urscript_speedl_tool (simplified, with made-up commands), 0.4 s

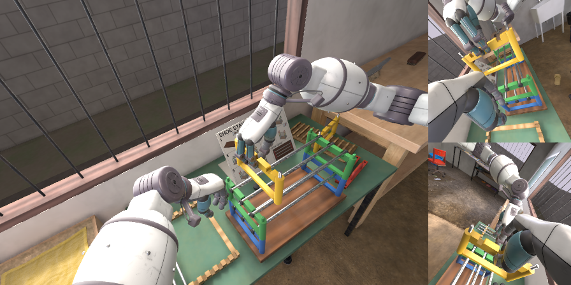R 63 489 451, -2 100 -3, -86 -3 -50, 12, tips 22 41 153, 34 74 155, 9 74 154. L -79 603 367, 1 100 1, -65 1 -76, 18, tips 21 -38 153, 33 -77 155, 9 -77 155. Base. Camera 918, -9 67 74, 99 13 0

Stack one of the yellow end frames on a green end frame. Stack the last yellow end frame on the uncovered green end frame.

right: speedl(in_tool([0.002, 0.112, 0.058, -0.01, 0.00, 0.01]), a=5)
right: rq_move(255)
right: set_thumb([0.000, 0.000, 0.000])
right: set_index([0.000, 0.000, 0.000])
right: set_middle([0.000, 0.000, 0.000])
left: speedl(in_tool([-0.086, 0.166, -0.005, -0.01, -0.01, 0.49]), a=5)
left: rq_move(215)
left: set_thumb([0.000, 0.000, 0.000])
left: set_index([0.000, 0.000, 0.000])
left: set_middle([0.000, 0.000, 0.000])
set_base([0.000, 0.000, 0.000])
